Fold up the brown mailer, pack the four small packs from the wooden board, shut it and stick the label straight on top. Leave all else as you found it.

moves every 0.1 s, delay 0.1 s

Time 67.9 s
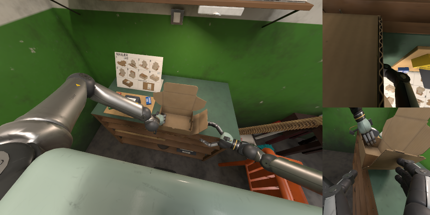C555 R565659317422528556542456580092t500445645i523555646m500554647r477554647e636576229 L492673353517574565403501524003t500508643i523487645m500487646r477488646e415572328 E511554

hold
Ri500499501
R499499501i500499500
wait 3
R492495509502499497500
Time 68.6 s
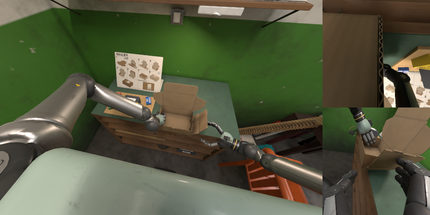C555 R565659317422528556542457580092t500445645i523554647m500554647r477554647e636576230 L492673353517574565403501524003t500508643i523487645m500487646r477488646e415572328 E511554

R485490517504498496500t500498500i500502500m500502500r500502500
R480489519505495496500
R480492516504492497500t500498500i500503500
R480495512503489498500t500496500i500505500m500503500r500504500e496504522
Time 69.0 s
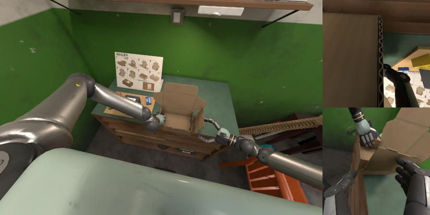C555 R560656323421529555537451579094t500444645i523555647m500555647r477555647e635577233 L492673353516574565403501523003t500508643i523487645m500487646r477488646e415572328 E511554

R481497507503489499500e495504522
R482498506503494500500i500504500e495505516
R482499505502499500500t500501500i500500499m500499500r500499500
R483499505501504496500t500501500
